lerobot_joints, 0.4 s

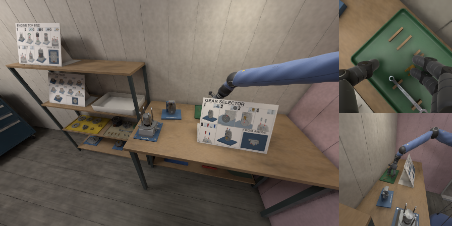R joints 109 23 -131 81 -35 20 -159, 978 -80 867, 20 32 -92, 73 -68 -8, 68, tips 0 -46 174, 15 45 176, -15 44 176. Torso joints 624. Base. Camera 142 18 1452, 76 21 -62, 27 -96 -1
{"j1.pos": 109.3, "j2.pos": 22.9, "j3.pos": -130.9, "j4.pos": 81.3, "j5.pos": -35.4, "j6.pos": 20.2, "j7.pos": -159.4, "grip.pos": 45, "thumb_x.pos": 0.0, "thumb_y.pos": -46.1, "thumb_z.pos": 174.0, "index_x.pos": 15.2, "index_y.pos": 44.8, "index_z.pos": 175.9, "middle_x.pos": -15.2, "middle_y.pos": 43.9, "middle_z.pos": 176.5, "t1.pos": 624.0, "forward.pos": 0.0, "left.pos": 0.0, "turn_left.pos": 0.0}

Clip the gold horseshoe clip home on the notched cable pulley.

{"j1.pos": 106.9, "j2.pos": 16.6, "j3.pos": -128.0, "j4.pos": 70.4, "j5.pos": -52.6, "j6.pos": 25.7, "j7.pos": -137.8, "grip.pos": 24, "thumb_x.pos": 0.0, "thumb_y.pos": -32.2, "thumb_z.pos": 158.5, "index_x.pos": 15.2, "index_y.pos": 24.6, "index_z.pos": 160.3, "middle_x.pos": -15.2, "middle_y.pos": 24.9, "middle_z.pos": 160.3, "t1.pos": 623.7, "forward.pos": 0.0, "left.pos": 0.0, "turn_left.pos": 0.0}
